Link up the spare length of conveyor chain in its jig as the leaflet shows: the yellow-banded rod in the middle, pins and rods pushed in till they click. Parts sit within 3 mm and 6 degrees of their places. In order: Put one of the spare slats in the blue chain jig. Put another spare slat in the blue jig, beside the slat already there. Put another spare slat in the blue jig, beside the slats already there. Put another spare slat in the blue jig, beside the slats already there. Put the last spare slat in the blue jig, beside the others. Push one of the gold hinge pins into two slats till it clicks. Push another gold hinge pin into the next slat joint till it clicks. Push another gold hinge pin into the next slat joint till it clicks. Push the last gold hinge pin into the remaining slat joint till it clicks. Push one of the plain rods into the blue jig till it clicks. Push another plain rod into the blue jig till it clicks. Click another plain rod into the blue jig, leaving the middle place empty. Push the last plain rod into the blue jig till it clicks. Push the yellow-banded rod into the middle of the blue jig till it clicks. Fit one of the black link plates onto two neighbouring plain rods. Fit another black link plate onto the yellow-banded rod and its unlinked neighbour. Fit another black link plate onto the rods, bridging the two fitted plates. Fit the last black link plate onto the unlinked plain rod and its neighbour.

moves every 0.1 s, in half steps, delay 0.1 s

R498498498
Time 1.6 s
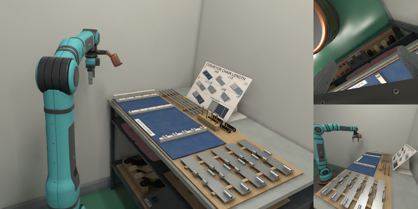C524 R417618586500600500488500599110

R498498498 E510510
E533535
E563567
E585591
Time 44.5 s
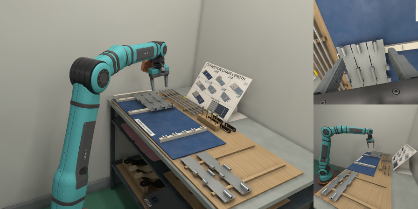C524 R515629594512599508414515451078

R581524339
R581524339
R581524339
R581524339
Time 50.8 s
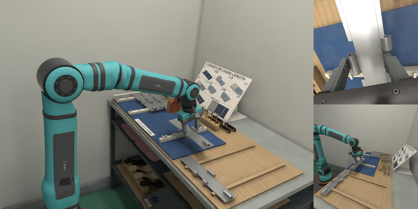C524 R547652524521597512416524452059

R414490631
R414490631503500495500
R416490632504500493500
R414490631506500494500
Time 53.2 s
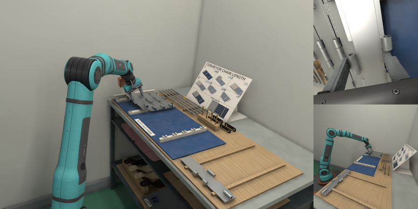C524 R481660629537590521421543455059

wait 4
R498494496
hold
hold
R498506496
R498516496503498499500
R495520497
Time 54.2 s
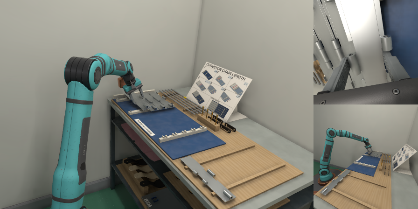C524 R481661629537590521421543455059

R494514499
R491508499498500503500
R493504500495500509500
R495504501490500517500
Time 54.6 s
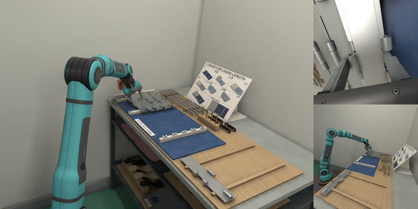C524 R480664629537591521421543456059

R496504500488500521500
R497504498486500524500
R497504498486500524500
R498506496485500526500
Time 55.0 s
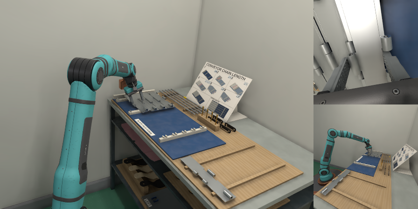C524 R480666629526595515417530453059

R498504496486500524500
R498502496490500517500
hold
R497496498
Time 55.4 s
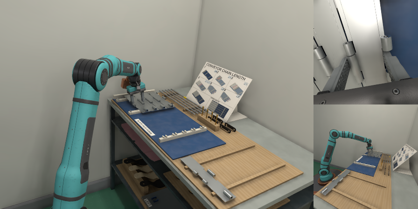C524 R480667629513599508414516451059

hold
hold
R497498498499500502513
hold
hold
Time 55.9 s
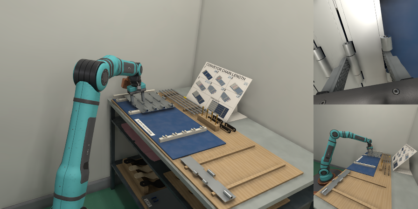C524 R480667629513599508414515451072

hold
hold
hold
R499468497
R500438496
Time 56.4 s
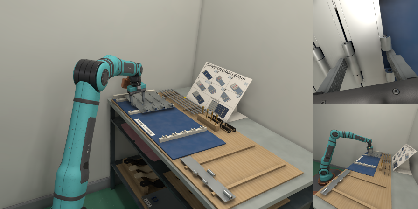C524 R480667629512599508414514451072

R503402488
R509384473
R522384446
R539396416
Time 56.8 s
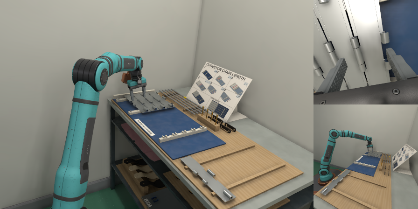C524 R481653627512599508414515451072

R555426381
R566456358498500499506
R571482345
R573498339
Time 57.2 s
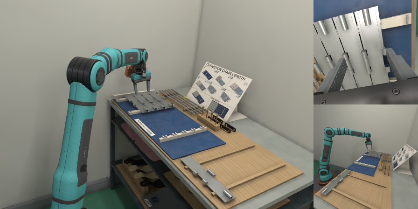C524 R490642609512599508414515451078

R575504335
R575508335
R576508334
R576508334
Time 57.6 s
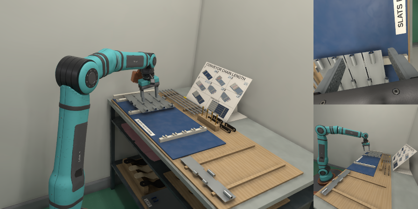C524 R502643583512599508414515451078

R576508334
R575506335
R575508335
R576508334
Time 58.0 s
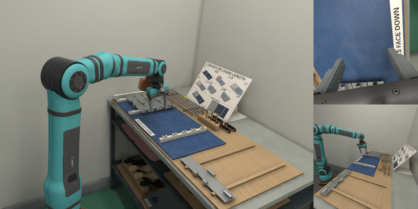C524 R514644557512599508414515451078

R576508334
R576508334
R576506334
R576508334
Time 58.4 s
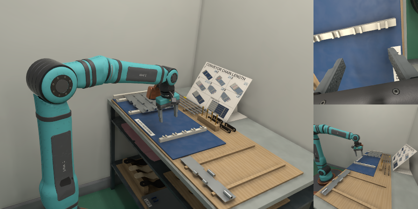C524 R526646531512599508414515451078

R578506335
R578508335
R578508335
R576508334
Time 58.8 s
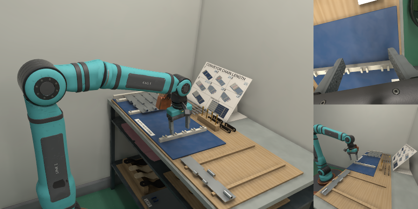C524 R538647505512599508414515451078

R576508334
R576508334
R578510335
R574518342
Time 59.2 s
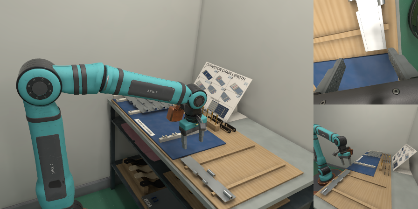C524 R550649479512599508414515451078

R562542370
R544564405
R524560447
hold
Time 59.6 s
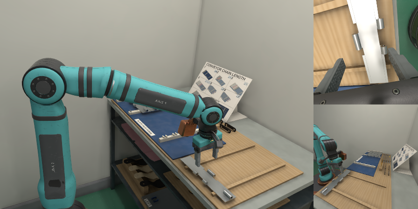C524 R560656459512599508414515451078

R502512492
hold
hold
hold
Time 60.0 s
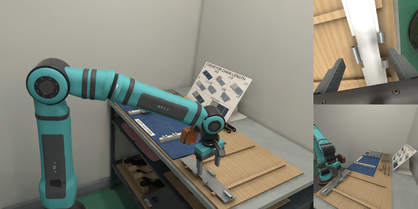C524 R561659457513599507414515451078

hold
hold
R499500502
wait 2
R501522505
R503544506502500501500
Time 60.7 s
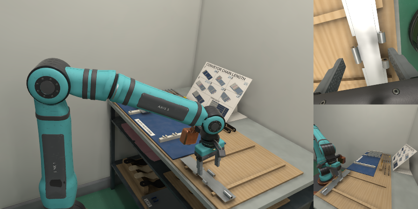C524 R561659458513599507414515451078

R507560508
R507556508
R501538505
hold
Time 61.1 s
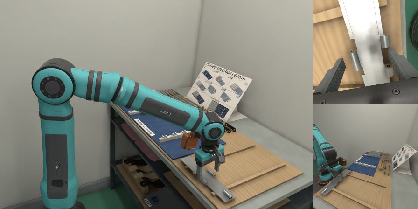C524 R562668459512599508414514451078

hold
R500498500500500500460
R500498500500500500460
R500498500500500500460
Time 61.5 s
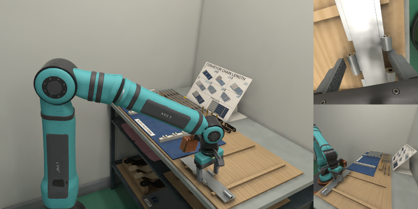C524 R562670459512599508414515451059

R498498499500500500490
R498498499500500500490
R498498499500500500490
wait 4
R498470499
R495440504
R485412522
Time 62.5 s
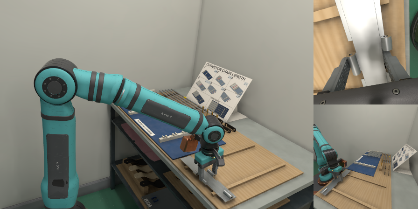C524 R562667459512599508414514451059

R470402547501500498500
R451424580502500497500
R436450606503500495500
R427476624504500493500
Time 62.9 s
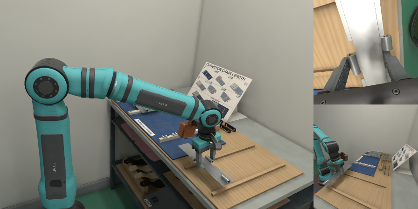C524 R556655469513599508414516451059

R420486632504500493500
R419490634504500493500
R420490634506500494500
R420490634506498494500
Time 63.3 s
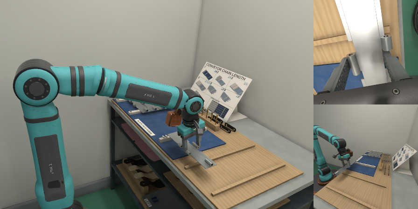C524 R544653490517598510415520452059

R421490632506498494500
R418490633505498496500
R419490634505500496500
R419490634506500494500
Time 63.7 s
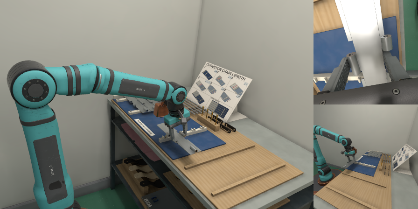C524 R532652511520597511415523452059

R420490634506498494500
R420490634506498494500
R420490634505498496500
R421490635506500494500
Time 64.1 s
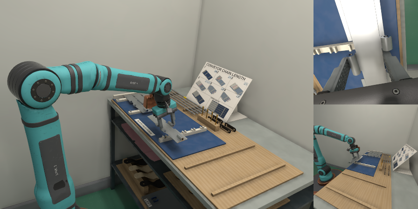C524 R519651533524596513416527453059

R419490634506500494500
R419490634506498494500
R418490633505498496500
R419490631505498496500
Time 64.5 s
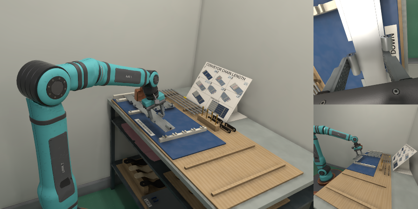C524 R507651554527595516417531453059

R420490632504500493500
R420490632504500493500
R419490634504500493500
R420492634506498494500
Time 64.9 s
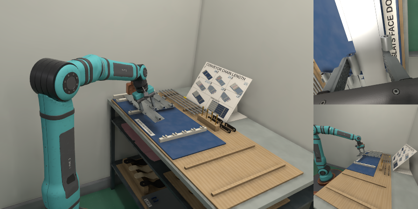C524 R494650575531594517418535454059

R420492634506498494500
R420490634506498494500
R419490633
R419490633505500496500
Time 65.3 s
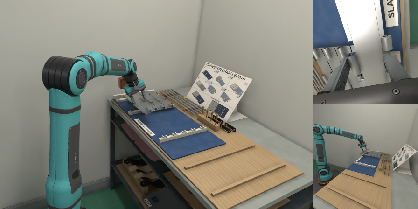C524 R482649597533592519420538454059

R423494631503500495500
R430510619504500493500
R440532602
R457556568
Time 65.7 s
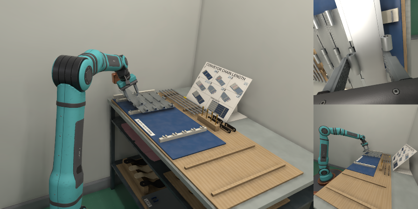C524 R471650617536591520421541455059

R475568536503498499500
R490556513
hold
hold
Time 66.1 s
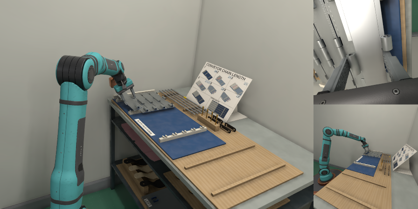C524 R468660622536591522421542455059

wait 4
R498494496
hold
hold
R498506496501500498500
R498516496
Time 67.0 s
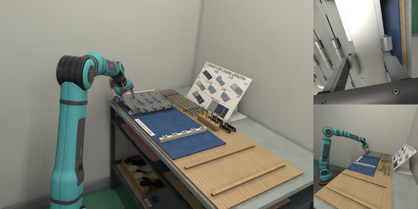C524 R468660621536591522421542455059

R495520497
R494516499
R493508500498500503500
R493504500495500509500
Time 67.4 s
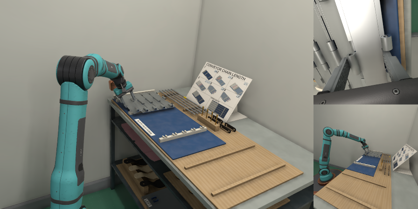C524 R467664621537590522421543455059

R496504500491500516500
R497504498488500521500
R497504498486500524500
R498504496485500526500
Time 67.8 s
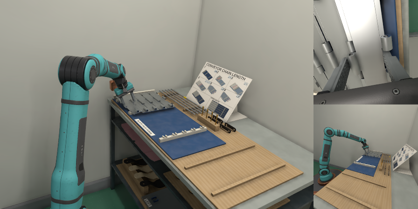C524 R467665622529594517418534453059

R498504496485500526500
R498504496486500524500
R498502496490500517500
hold
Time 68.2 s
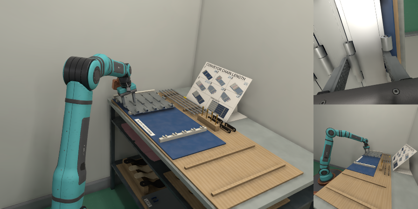C524 R467667622515598510415518451059

hold
R497496498
hold
hold
R497498498500500500513
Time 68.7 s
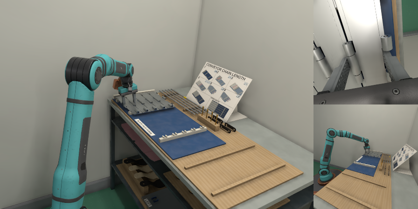C524 R467667622512599508414515451059

hold
hold
hold
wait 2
R502470497
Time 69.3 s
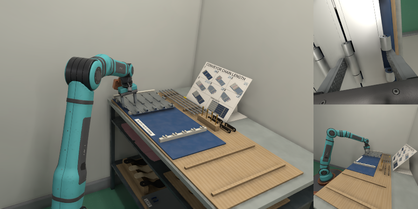C524 R467667622512599508414514451072

R509444496498500499500
R539422488493500496500
R577418480487502495500
R618434471479502492500
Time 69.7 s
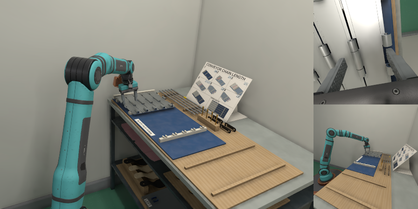C524 R470659621513599506414514450072

R644450465473504491460
R659464461469502490460
R664468458469502490469
R667470457470502489500
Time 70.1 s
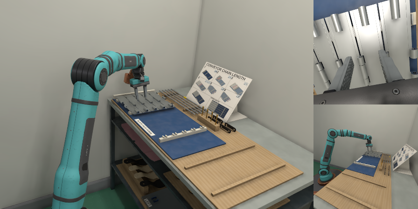C524 R492652616517598492414511450032

R667468456470502489500
R667468459468502488500
R667468459469502487500
R668468458468504487500
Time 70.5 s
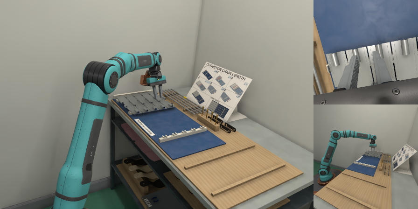C524 R519647609522595476414507449026

R667468458468504488500
R667468458468502488500
R667468459468502489500
R665470459468502487500
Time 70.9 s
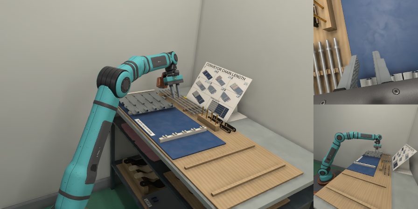C524 R545642603527588461414504450026

R660478459468502488500
R632510466474502490500
R596540475482502491500
R553544487489500494500
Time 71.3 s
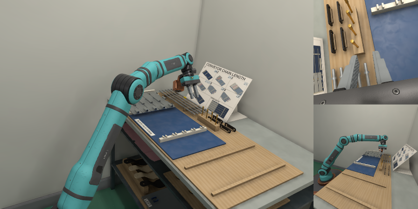C524 R570641597530579447413500450026

R524530491
R506508496
hold
hold
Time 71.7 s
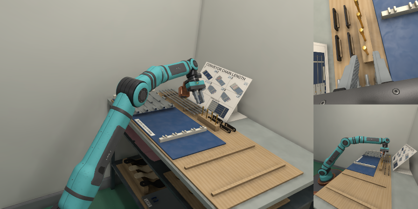C524 R575646596532577445413500450026

E498502
E482517
E456541
E433563
E428568
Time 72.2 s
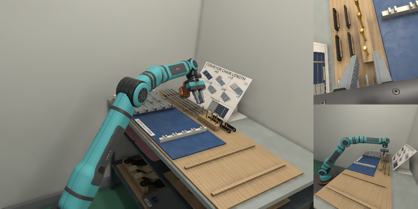C524 R575646596532577445413500450026

E446551
hold
hold
hold
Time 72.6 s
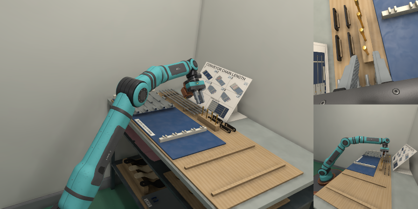C524 R575646596532577445413500450026

hold
hold
hold
R504510489
R509522480499500502500
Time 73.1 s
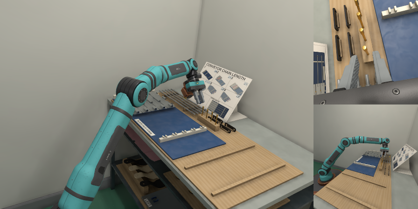C524 R575646596532577445413500450026

R513530473
R512528475
R507518483
hold
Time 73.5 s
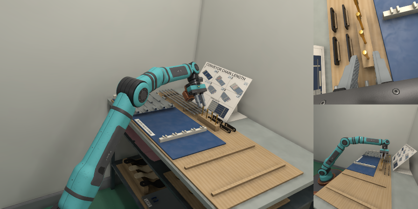C524 R577651593531577444413499450026

hold
R499496497500500500474
hold
hold
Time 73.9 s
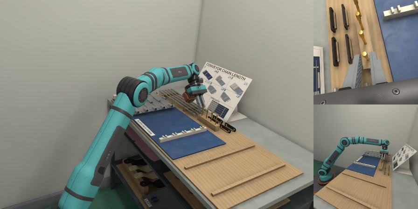C524 R577651592531577444413499450007

hold
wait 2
R498472496
R498448496
R498424496
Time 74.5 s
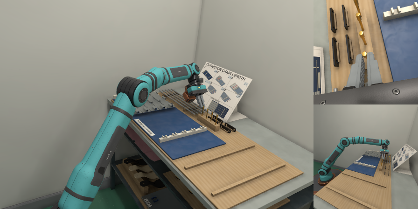C524 R577649592531577444413499450007

R494416499503500502500
R472420500512502507500
R443432499524502514500
R402464499542500524500
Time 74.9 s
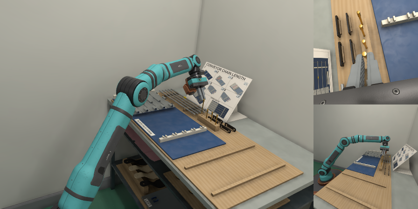C524 R574637593529580448413499451007

R370498502557500530500
R350524504565500535500
R342536506570500538500
R339538506571500541500
